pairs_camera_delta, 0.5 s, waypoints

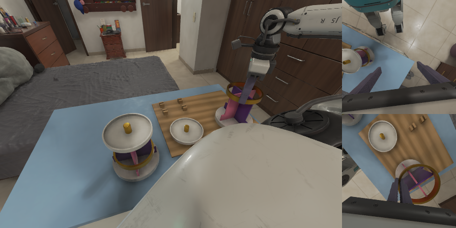R 282 -57 544, 0 74 67, 45 -60 66, 7. L -340 92 175, 0 74 67, -61 53 -59, 128. Base. Head -52 42. Camera 502, 0 -74 -67

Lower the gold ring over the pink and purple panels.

R: position x=+0 y=+45 z=+40 rotation rx=-0.2 ry=+0.5 rz=+0.2 grip=-6 | L: position x=+1 y=+0 z=+0 | base forward=+0 left=+0 turn_left=+0.1 | head pan=+0.1 tilt=+0.0
